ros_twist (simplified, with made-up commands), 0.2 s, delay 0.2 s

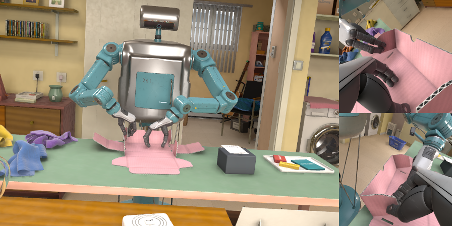R 402 -118 57, -34 0 -94, -1 100 1, 0, tips 15 41 123, 21 51 125, 5 55 125. L 424 23 17, 1 0 -100, -5 100 0, 49, tips 15 -18 124, 20 -83 125, 4 -81 125. Base. Camera 2008 -30 460, -98 6 -18, 5 100 8

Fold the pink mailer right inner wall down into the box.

right_twist: {linear: {x: 0.017, y: -0.002, z: -0.030}, angular: {x: 0.01, y: 0.11, z: 0.00}}
right_gripper: {position: 0.000}
right_thumb: {thumb_x: 0.000, thumb_y: 0.000, thumb_z: 0.000}
right_index: {index_x: 0.000, index_y: 0.000, index_z: 0.000}
right_middle: {middle_x: 0.001, middle_y: -0.008, middle_z: -0.004}
left_twist: {linear: {x: 0.000, y: 0.000, z: 0.000}, angular: {x: 0.00, y: 0.00, z: 0.00}}
left_gripper: {position: 0.056}
left_thumb: {thumb_x: 0.000, thumb_y: 0.008, thumb_z: 0.003}
left_index: {index_x: 0.000, index_y: 0.000, index_z: 0.000}
left_middle: {middle_x: 0.000, middle_y: 0.000, middle_z: 0.000}
cmd_vel: {linear: {x: 0.000, y: 0.000}, angular: {z: 0.00}}
